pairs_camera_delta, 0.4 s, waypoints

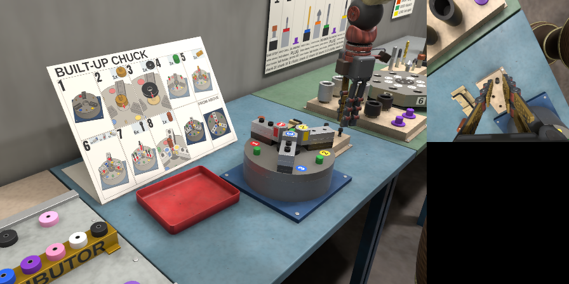R 367 -69 1027, -1 88 47, 25 45 -86, 24. Camera 507, 1 -88 -47

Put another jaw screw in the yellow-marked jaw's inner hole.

position x=+0 y=+20 z=+13 rotation rx=+0.2 ry=-0.2 rz=+0.3
